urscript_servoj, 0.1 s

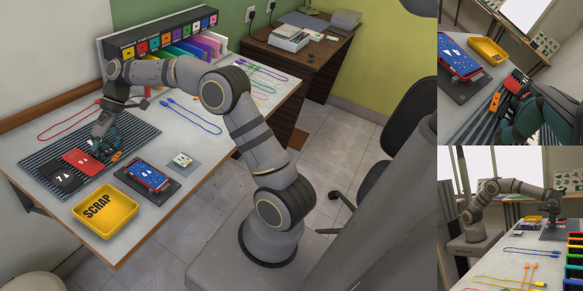R joints 12 43 15 69 27 77 -97, 528 78 11, -12 0 -99, 0 100 0, 21, tips 14 16 91, 14 61 92, 6 38 52. Torso joints 446. Base. Camera 10 416 586, 35 -65 -67, -82 -56 11
servoj([0.2140, 0.7550, 0.2561, 1.2004, 0.4798, 1.3526, -1.6892])
rq_move(188)
set_thumb([0.014, 0.016, 0.091])
set_index([0.014, 0.061, 0.092])
set_middle([0.006, 0.038, 0.052])
set_torso([0.446])
set_base([0.000, 0.000, 0.0000])

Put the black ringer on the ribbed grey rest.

servoj([0.2136, 0.7543, 0.2564, 1.2032, 0.4800, 1.3495, -1.6904])
rq_move(187)
set_thumb([0.014, 0.015, 0.091])
set_index([0.014, 0.062, 0.092])
set_base([0.000, 0.000, -0.0001])
